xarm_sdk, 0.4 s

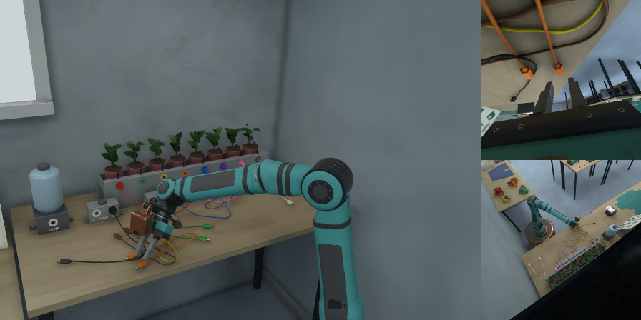R 622 376 50, -17 62 -76, -97 -26 0, 29. Camera -440 917 910, 68 -61 -40, -65 -76 5
arm.set_servo_cartesian([622.1, 376.0, 49.6, 180.0, 40.1, -75.0])
arm.set_gripper_position(221)

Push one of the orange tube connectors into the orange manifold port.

arm.set_servo_cartesian([622.1, 375.0, 17.0, 179.9, 40.2, -75.0])
